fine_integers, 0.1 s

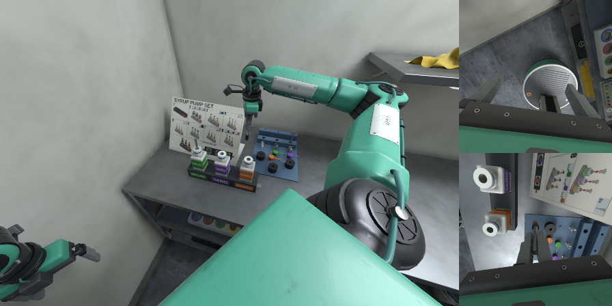R 493 -468 254, 0 0 -100, 76 -65 0, 9. L 437 232 119, 0 0 -100, 0 -100 0, 110. Base. Head -40 44. Camera 117 -53 632, 55 -46 -70, -64 -77 0
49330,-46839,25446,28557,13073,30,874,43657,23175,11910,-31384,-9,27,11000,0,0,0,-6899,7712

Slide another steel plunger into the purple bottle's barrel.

49473,-40452,26832,28571,13078,35,0,43647,23157,11920,-31386,-8,24,11000,-2,6,1,-6896,7712
